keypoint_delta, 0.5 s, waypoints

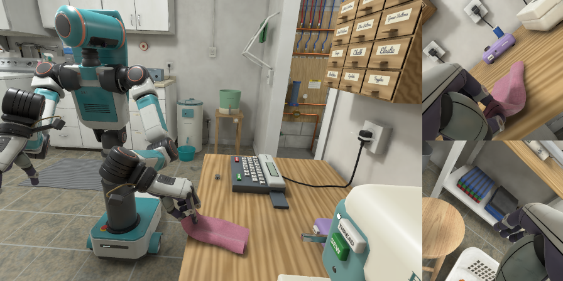R -458 312 431, 0 100 0, -6 0 -100, 93, tips 15 -10 122, 21 103 119, 4 105 123, -13 105 119, -28 101 98. L -40 377 435, 40 92 -2, -92 40 5, 0, tips 19 -45 120, 21 -59 122, 6 -37 87, -9 -31 78, -18 -32 70. Camera 402, 1 35 94, 100 -4 0

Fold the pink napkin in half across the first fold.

R500500500500500500500500500 L585460488408512504412528504t500493498i500506498m500500500r500500499l500500500
